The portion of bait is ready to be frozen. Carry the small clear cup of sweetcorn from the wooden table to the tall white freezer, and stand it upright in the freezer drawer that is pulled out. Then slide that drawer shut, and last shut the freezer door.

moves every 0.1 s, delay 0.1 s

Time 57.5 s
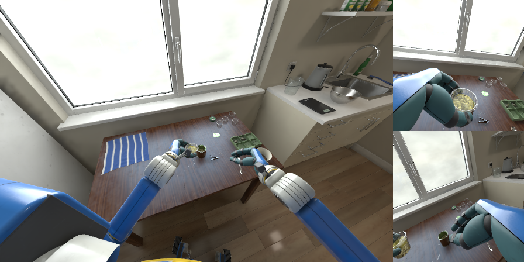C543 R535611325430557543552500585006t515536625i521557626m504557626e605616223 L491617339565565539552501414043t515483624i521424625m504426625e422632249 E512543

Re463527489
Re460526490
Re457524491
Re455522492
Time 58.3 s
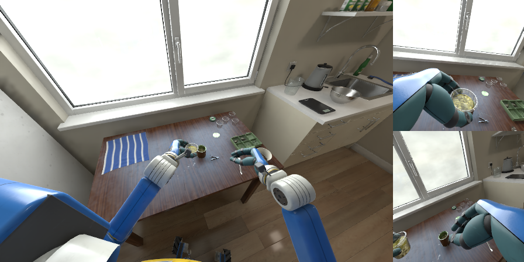C543 R535611325430557543552500585006t515536625i521557626m504557626e577631217 L491617339565565539552501414043t515483624i521424625m504426625e423632249 E512543

hold
hold
B497499501
B492498502
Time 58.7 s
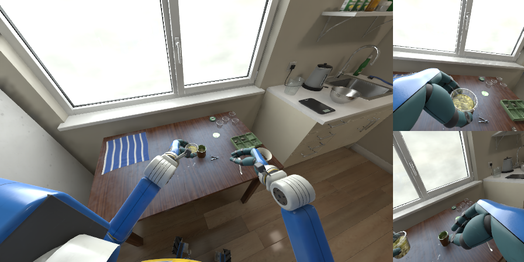C543 R535611325430557543552500585006t515536625i521557626m504557626e577631217 L491617339565565539552501414043t515483624i521424625m504426625e422632249 E512543

B485497503
B479495505
B473494507
B467492508
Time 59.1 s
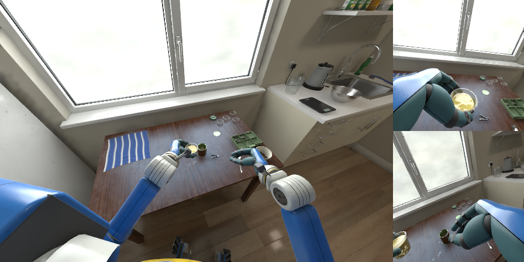C543 R535611324430557543552500585006t515536625i521557626m504557626e578631214 L491617339565565539552500414043t515483624i521424625m504426625e423632246 E512543

L501498498500500500500 B460491509
B454489511
B449488512
B446487513
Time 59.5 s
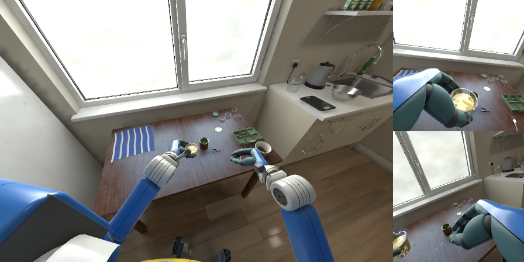C543 R535611324430557543552500585006t515536625i521557626m504557626e578631213 L491617339565565539552500414043t515483624i521424625m504426625e423632245 E512543

B441486514
L501498498 B437485516
B433484516
B431484517
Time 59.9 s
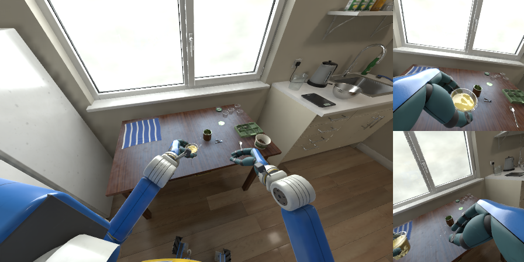C543 R535611324430557543552500585006t515536625i521557626m504557626e578631213 L491617339565565539552500414043t515483624i521424625m504426625e423632245 E512543

B428483517
B427483518
B424482518
B425482518
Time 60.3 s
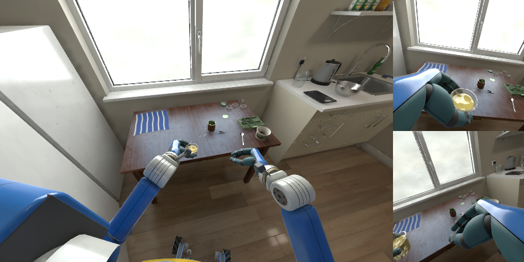C543 R535611325430557543552500585006t515536625i521557626m504557626e578631213 L491617339565565539552500414043t515483624i521424625m504426625e423632245 E512543

B423481519
B423481519
B426482518
B427482518
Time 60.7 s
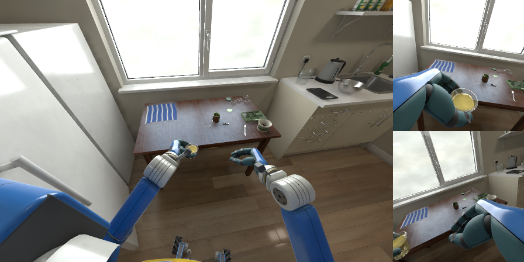C543 R535611325430557543552500585006t515536625i521557626m504557626e578631214 L491617339565565539552500414043t515483624i521424625m504426625e423632245 E512543

B429483517
B432484516
B434485516
B439486515
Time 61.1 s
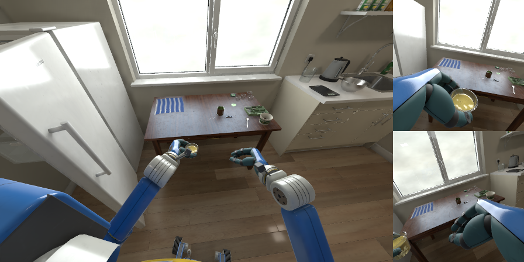C543 R535611325430557543552500585006t515536625i521557626m504557626e577631214 L491617339565565539552500414043t515483624i521424625m504426625e422632246 E512543

B442486514
B447487513
B452489512
B457490510
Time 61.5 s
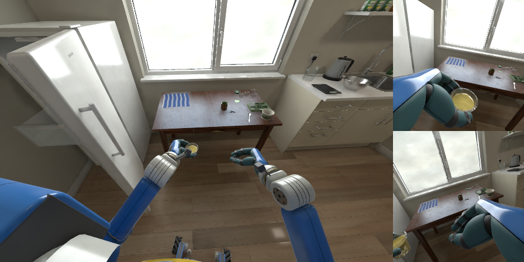C543 R535611325430557543552500585006t515536625i521557626m504557626e577631215 L491617339565565539552500414043t515483624i521424625m504426625e423632247 E512543

B463491508
B469493507
B475495506
B482496505
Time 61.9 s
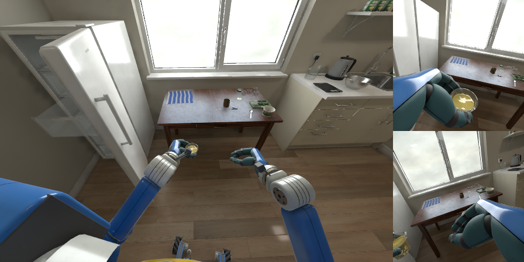C543 R535611325430557543552500585006t515536625i521557626m504557626e577631217 L491617340565565539552501414043t515483624i521424625m504426625e422632249 E512543

B489497503
hold
B499503502
B500510504
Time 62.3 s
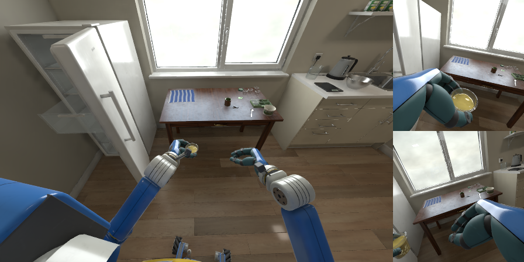C543 R535611325430557543552500585006t515536625i521557626m504557626e577631218 L491617340565565539552501414043t515483624i521424625m504426625e422632250 E512543

B500518507
B500526510
B499534514
B498541517
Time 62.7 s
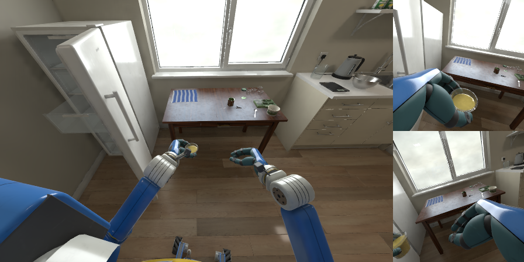C543 R534611325430557543552500585006t515536625i521557626m504557626e572631219 L489617339564566539552501414043t515483624i521424625m504426625e417632249 E512543

B498548520
B498554522
B498559524
B498564526
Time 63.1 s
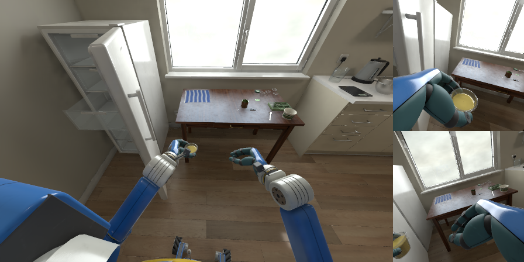C543 R534611325430557543552500585006t515536625i521557626m504557626e572631219 L490617339564566539552500414043t515483624i521424625m504426625e417632249 E512543

B498568528
B497572530
B497574531
B497575531
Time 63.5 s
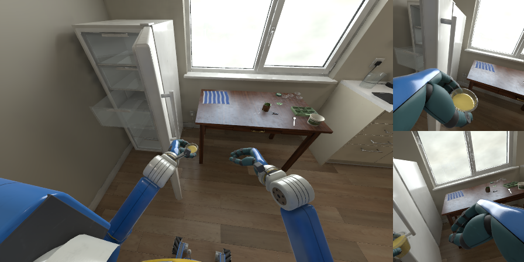C543 R534611325430557543552500585006t515536625i521557626m504557626e572631219 L490617339565566539552500414043t515483624i521424625m504426625e417632249 E512543

B497576532
B497577532
B497576532
B497574530
